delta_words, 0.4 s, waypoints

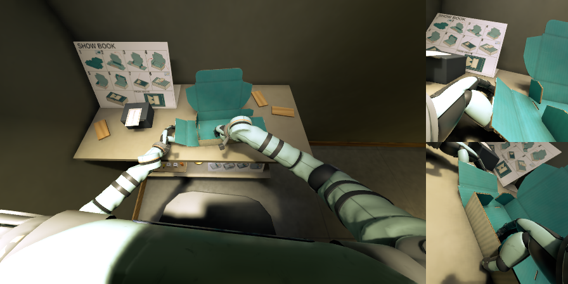R 31 587 330, 0 100 -8, -51 7 86, 43, tips 13 11 104, 17 68 105, 3 67 104. L -165 587 367, 71 51 48, 50 12 -86, 49, tips 13 -9 104, 18 -71 105, 3 -71 105. Base. Head 6 56. Camera 603, -1 88 48, 100 1 0

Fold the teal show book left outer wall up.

R right 2 down 7 near 2 tipnear 1 tipright 1 close 3t500501500i500497501m500498501 L right 23 up 1 away 2 tipaway 1 open 2t500501500i500501500m500500500 B500500500
